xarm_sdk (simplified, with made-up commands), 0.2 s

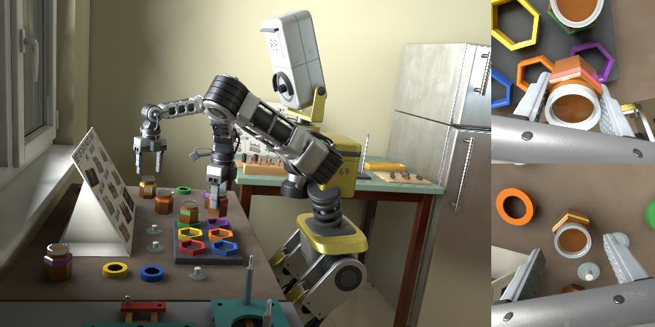R 488 -352 105, 0 0 -100, -83 -56 0, 70. L 270 1 111, 0 -1 -100, -47 -88 0, 52. Base. Camera 438 1290 544, -18 -96 -23, -98 16 10
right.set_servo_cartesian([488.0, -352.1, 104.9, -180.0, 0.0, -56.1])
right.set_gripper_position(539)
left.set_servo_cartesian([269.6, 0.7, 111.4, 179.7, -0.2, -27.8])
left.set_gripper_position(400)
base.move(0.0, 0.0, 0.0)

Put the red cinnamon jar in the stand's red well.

right.set_servo_cartesian([488.0, -352.0, 105.1, -180.0, -0.1, -56.1])
left.set_servo_cartesian([291.2, 61.0, 111.4, 179.9, 0.2, -28.2])
left.set_gripper_position(309)
base.move(-0.2, 0.0, 0.0)
